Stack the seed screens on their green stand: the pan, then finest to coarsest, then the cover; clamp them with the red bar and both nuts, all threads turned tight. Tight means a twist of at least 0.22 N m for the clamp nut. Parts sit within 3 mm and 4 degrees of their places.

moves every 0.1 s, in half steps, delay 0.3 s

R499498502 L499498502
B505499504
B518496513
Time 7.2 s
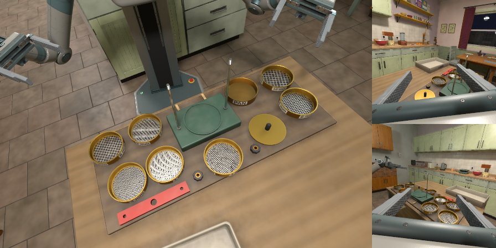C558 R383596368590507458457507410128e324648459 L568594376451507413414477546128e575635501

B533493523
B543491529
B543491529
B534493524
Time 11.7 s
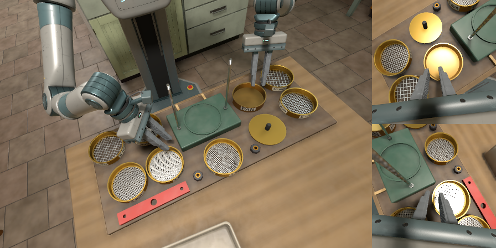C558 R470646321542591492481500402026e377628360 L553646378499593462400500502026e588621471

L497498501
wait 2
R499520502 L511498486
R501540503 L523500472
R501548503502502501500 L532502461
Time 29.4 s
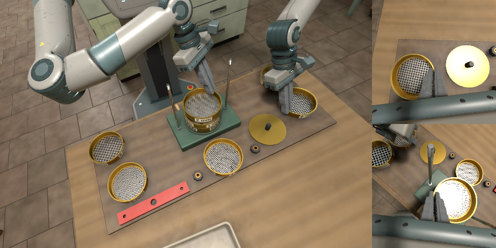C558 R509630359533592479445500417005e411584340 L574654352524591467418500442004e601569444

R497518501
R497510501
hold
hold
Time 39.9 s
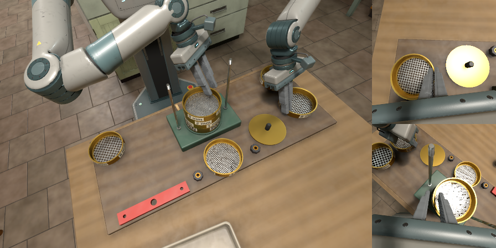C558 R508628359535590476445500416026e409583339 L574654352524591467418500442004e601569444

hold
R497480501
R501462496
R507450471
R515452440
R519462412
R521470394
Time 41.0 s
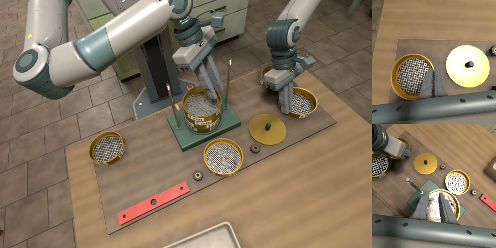C558 R512619345535591477445500416026e409576338 L574654352524591467418500442004e601569444

R489556400
R481568409497500498500
R474580416497500498500
R472582422
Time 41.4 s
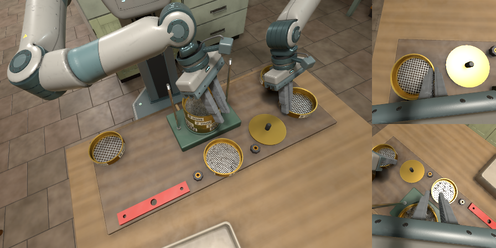C558 R514621325536591478446501416026e406576337 L574654352524591467418500442004e601569444

R473578432
R475566439
R480552454
R486538467498500499500
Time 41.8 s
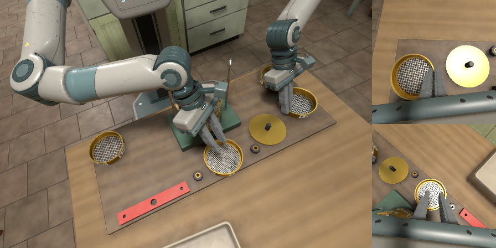C558 R510635309537590477446500416026e402583338 L574654352524591467418500442004e601569444

R492522483
hold
hold
hold
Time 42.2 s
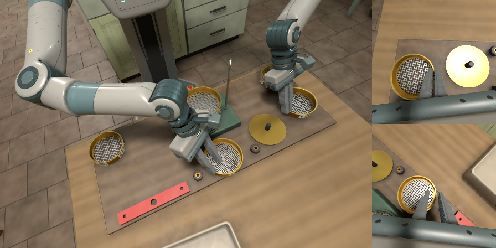C558 R507646300537590477446500416026e400588339 L574654352524591467418500442004e601569444

R499518502499498497500
R499536502
R499542502
R499532502
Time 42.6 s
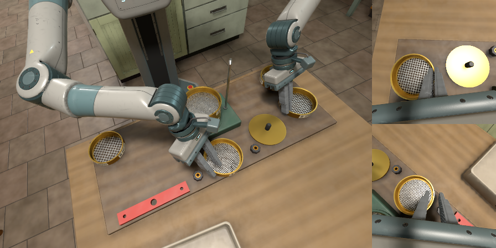C558 R507647299537590476446500416026e400589339 L574654352524591467418500442004e601569444

hold
R498506503
hold
hold
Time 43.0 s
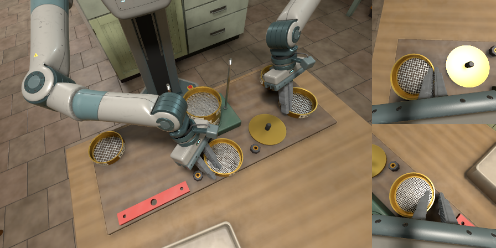C558 R507654299538589477447501415026e400592340 L574654352524591467418500442004e601569444

hold
R497498501500500500474
hold
hold
hold
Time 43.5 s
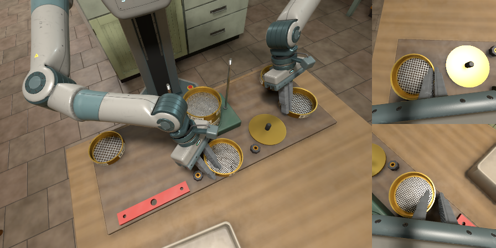C558 R507654299538589477447500415026e400593340 L574654352524591467418500442004e601569444

hold
hold
R497478501500504500500
R497456501502510501500
R496428499503520502500
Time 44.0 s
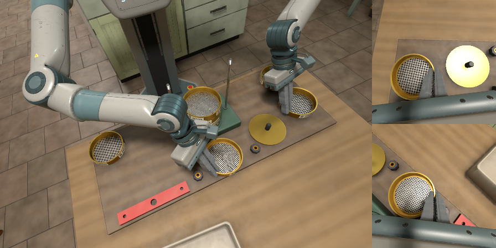C558 R507654299538589476447500415005e400593340 L574654352524591467418500442004e601569444

R492410502505530503500
R490394505505538503500
R487386508505542503500
R486386522505542503500
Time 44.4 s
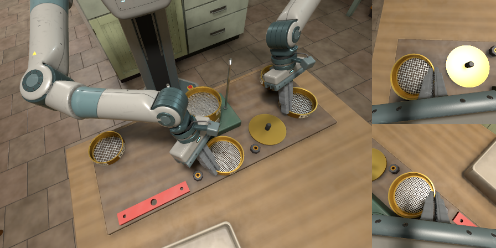C558 R507648299536590475442500418005e400590339 L574654351524591467418500442004e601569444

R483392534503542502500
R478404555502544501500
R472418572501544503500
R465442590501544503500
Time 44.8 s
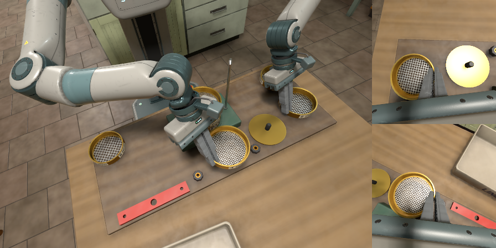C558 R505630300527591470424501435005e404579337 L574654351524591467418500442004e601569444

R462462602501544503500e513466499
R459482607500544500500e511450498
R457496610498544499500e511428498
R452510610498544499500e513418499 Le497502493
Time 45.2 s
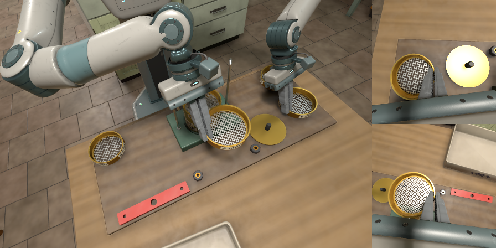C558 R501615311517592464410500457005e406572336 L574654351524591467418500442004e601569444

R452518607497544501500e519414503
R453522598497540501500e526420507
R459522585496536499500e533428512
R465522565498528499500e526440512
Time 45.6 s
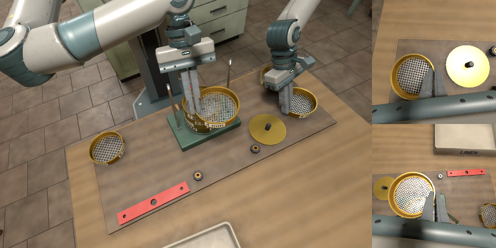C558 R494613330507591459401500484005e408561336 L574654352524591467418500442004e601568444

R474520547498520499500e526456512
R483512527500512500500e515472507
Re509490504
R495500504501502498500
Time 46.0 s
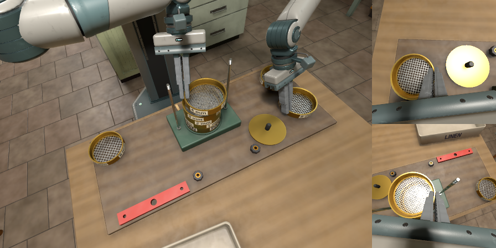C558 R487617345497589455400500506005e413547338 L574654352524591467418500442004e601569444

hold
hold
R498508499
R497518498500500500500
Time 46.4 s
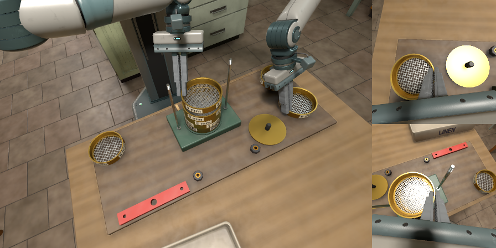C558 R485619348495589455401500511005e415543339 L574654352524591467418500442004e601569443

R497522498
R497518501
hold
hold
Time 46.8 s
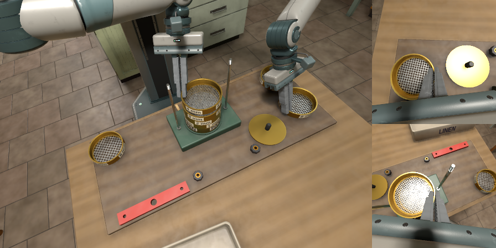C558 R485620348495590456401500512005e414545338 L574654352524591467418500442004e601569443

hold
hold
R497502501500500500521
hold
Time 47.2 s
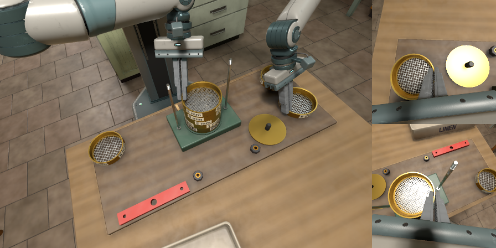C558 R485623348495589455401500512005e415546338 L574654352524591467418500442004e601569444

hold
R497498501
hold
hold
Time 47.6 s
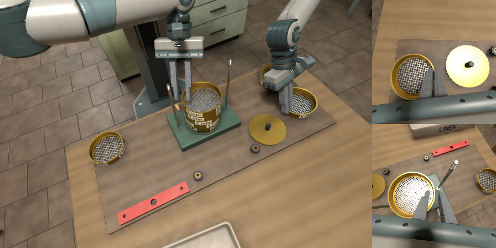C558 R485623348495589456401500512026e415547338 L574654352524591467418500442004e601569444

R494478501 L494480498500502500500
R488462500500498500500 L487460491500506500500
R457464496503494499500 L469436478500510500500
R423484490503490499500e414484485 L451424468503516499500e487464461
R395508482503486499500 L434416455503520499500e480460446
R384528472504484501500 L423412450503522499500e475454439
R386544466504482501500 L417414448503524499500
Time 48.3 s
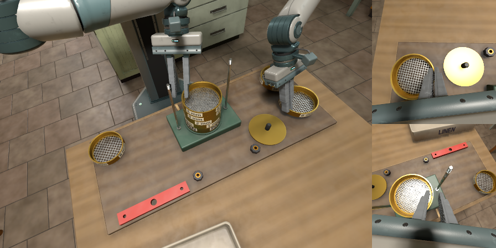C558 R483619348495590456401500510026e412544338 L572649350522591466417500445004e601567443

R391554462504482501500 L414416449502524501500
R397562460502482501500 L409420453502524501500
R401566454502484501500e368542512 L405424455500524500500
R404570454503484499500e372540521 L399430458500524500500
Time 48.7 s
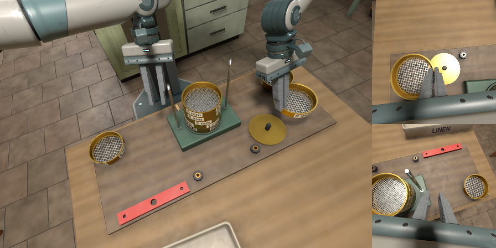C558 R464622343500591458400500501026e389545335 L560634341518592465410501456004e597559433

R406568453503484499500 L393434463500524500500
R410564458503484499500 L387440472500524500500
R418552465502486501500 L383446481500524500500e448468437
R436540477500488500500 L380456494498522499500e451470444
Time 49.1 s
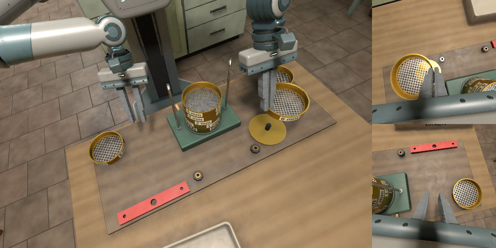C558 R446634335504591459401500490026e365553337 L544621333512592463405501470004e591552422

R455528488500492500500 L377464506497522501500e448478445
R474518495 L377476525497524501500e454486453
R488508500500498500500 L381486540499524502500e458492458
R499500502 L387498556500524500500e465496465
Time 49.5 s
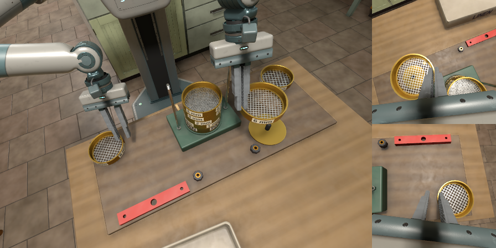C558 R431645328508592461402500481026e346559343 L523612328507592462401501484004e582546411

L395506565500524500500e466498468
L408514571498522499500
R502496501 L426516569497520501500
L447518559499516502500
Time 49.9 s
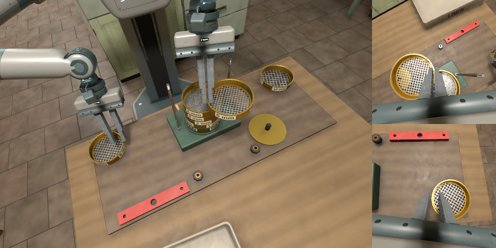C558 R428647327509592462402500479026e341560344 L501609334501592460400501498004e574544403

L466516545499510502500
L481510526500506500500
L491504513
hold
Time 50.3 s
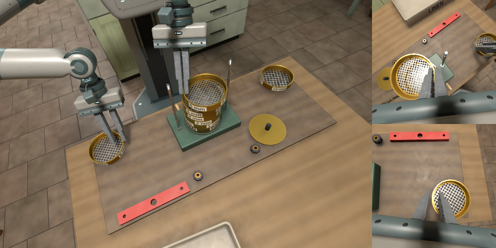C558 R428647327509592462402500479026e342560344 L487612345496591459401501511004e570545399

hold
hold
hold
hold
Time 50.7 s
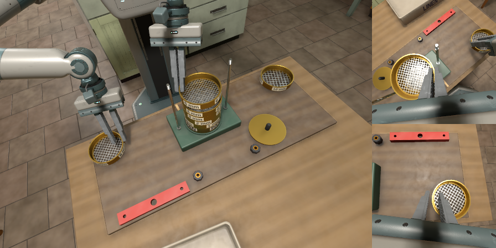C558 R428647327509592462402500479026e342560344 L484613348495591459401501514004e569546398

R502498504 L505498503
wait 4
R502518501 L502508501499500502500
R502536501 L503516499499500504500
R502542501 L503520499
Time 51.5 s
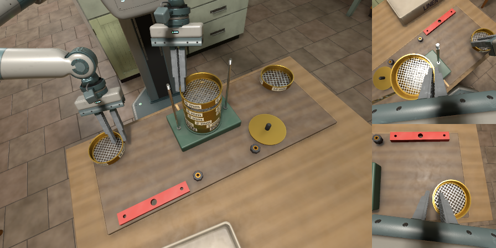C558 R428647327509592462402500479026e342560344 L485613349495591459401501514004e570546399

R501532503e509516497 L503516499
R501516503 L501508503e498504499
hold
hold
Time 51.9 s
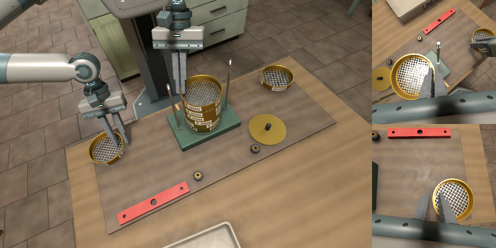C558 R429652327509592462402500479026e343563344 L485616348493591459401499514004e571549399

hold
hold
R502498501500500500474 L500502500500500500522
hold
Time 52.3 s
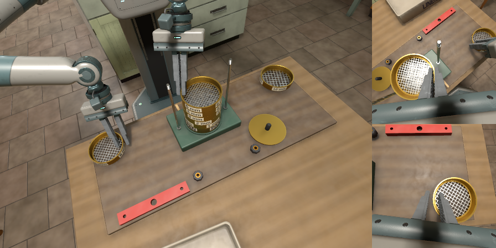C558 R428654327509592462402500479026e343564344 L485617348493591459401499514004e571549399

hold
L501498503
hold
hold
hold
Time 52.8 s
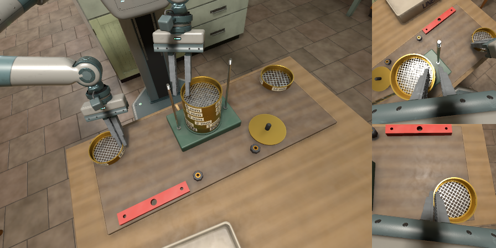C558 R429654327509592462402500479004e343564344 L485617348493591459401499514026e570549399

R507480504 L501478503
R516462508500496500500 L507462507500496500500
R535440520499490502500 L530454524502488501500
R554428535501482503500 L558460547504480501500
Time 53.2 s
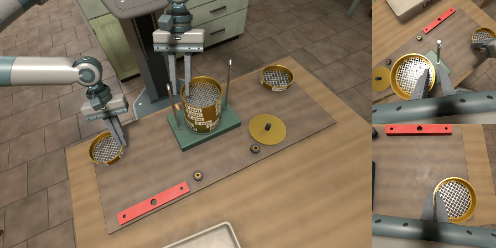C558 R429654327509592462402500479004e343564344 L485617348493591459401499514026e571549399

R569420548501478503500e559452476 L583470563506472502500e553474558
R575416556502476501500e564444479 L597478571506468502500
R574418565502476501500e570444481 L606490572504466501500
R574418570502476501500e573444483 L607502570506466499500
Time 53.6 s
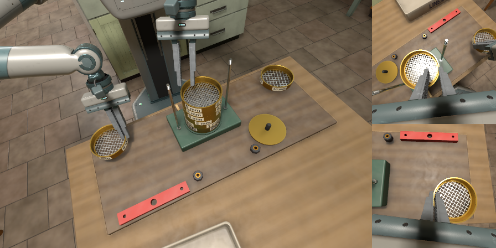C558 R435644331511592463404500472004e347559342 L491610353496592460400498506026e574545403

R572420573502476501500e578444486 L610516562506466499500
R571422575502476501500e579444489 L608530554506466499500
R570424579502476501500e581444493 L608544547503466499500
R572426580502476501500e586444496 L604556539503466499500
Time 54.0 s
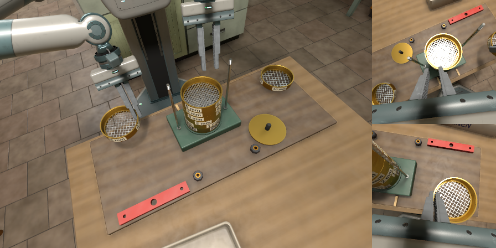C558 R449630342516592465409500458004e359549338 L510609365504593463401498485026e586542417

R575428580500476500500e588444500 L601566532501466498500
R577432576500474500500e588444505 L598572526501464498500
R582436572500474500500e590448508 L596576522501464496500
R591442566500476500500e596458510 L592578519499466497500
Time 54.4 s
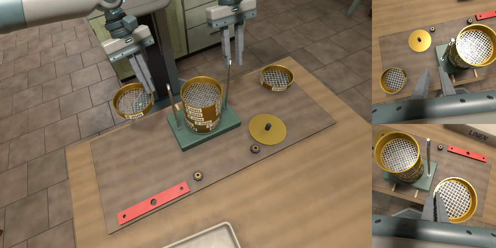C558 R462616356520593469416500445004e373539337 L529617373511594466407498464026e596548432

R602452549499476497500e596468514 L591578521499466497500
R612464530499476497500 L590576523499466497500
R616482501499476497500 L586568525498468496500
R612500475498476499500 L575558525498472496500
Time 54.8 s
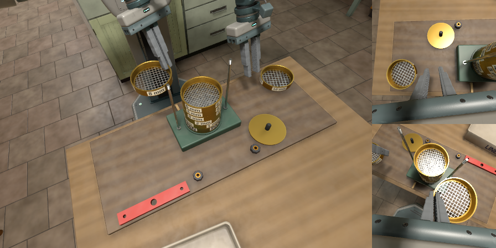C558 R477606368524593472426500433004e390529338 L546631376519593470416499445026e602556444

R598514456498478496500 L557544523498480496500
R579520449498480496500 L538532518498484496500
R557522453498484496500 L520516510
R536518464497490498500 L507504504
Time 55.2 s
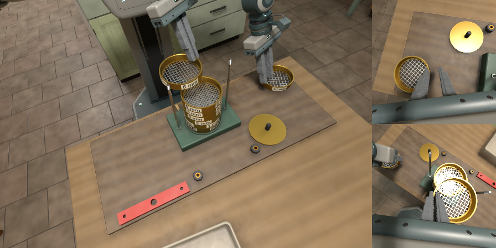C558 R498603368529593476437500423004e406528340 L562644381526593473428500430026e605563454

R519512479497494498500
L498498503500500500500
hold
hold
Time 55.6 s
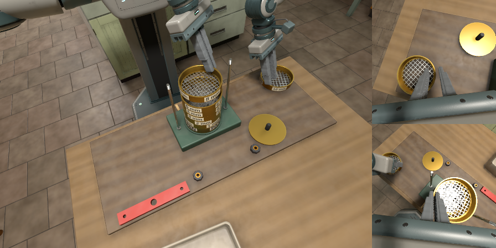C558 R509607360532592478444500417004e410534339 L566647382528592474432500427026e606566458

hold
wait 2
R494498501 L496496499
R493496500
L496496499
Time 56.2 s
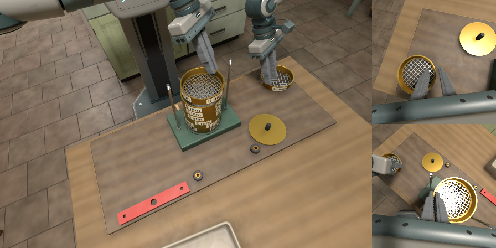C558 R509608359533592478445500417004e410535339 L566647382528592474432500427026e606566458

L496498499
hold
hold
hold
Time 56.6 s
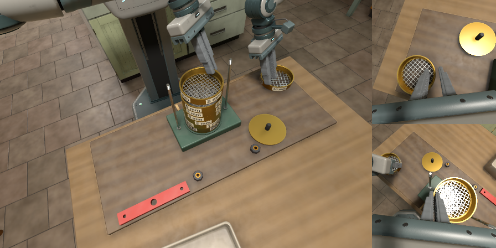C558 R509607359533592478445500417004e410535339 L565647382528592474432500427026e605566457

R496508502e503504499 L499518502
R495516504e501508498 L500536500
R495520504e499510497 L500542500
R496516502 L498532499
R497508501 L497516501
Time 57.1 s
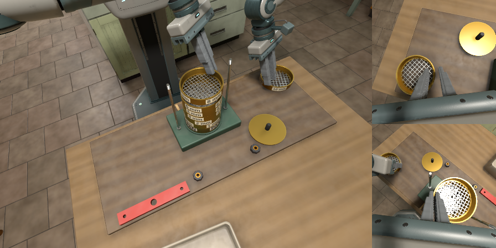C558 R508608359533592478445500417004e410535339 L565649382528592474432500427026e605566457

hold
hold
hold
R497500501500500500522 L499498502500500500474
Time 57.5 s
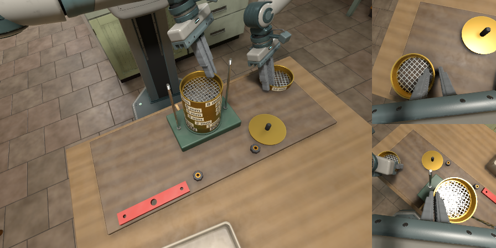C558 R508611359533592478445500417004e410537339 L565654382528592474432500427026e605569456

hold
hold
hold
hold
hold
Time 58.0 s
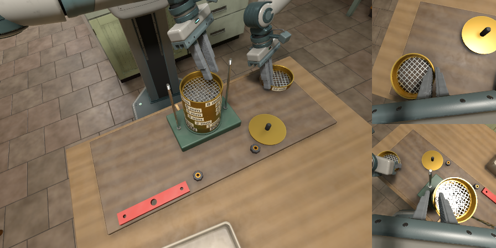C558 R508611359533592478445500417026e410537339 L565654382528592474432500427004e605569456

R497478501500500500524 L490480501500504500500e499488494
R493458493500498500500 L479460499502508501500e499476490
R480446468501490503500 L456436498503514502500
R464450438499480504500 L433424500508520503500
R451456411500474507500 L415414499513526506500
R444464395500470507500 L403410499517528506500
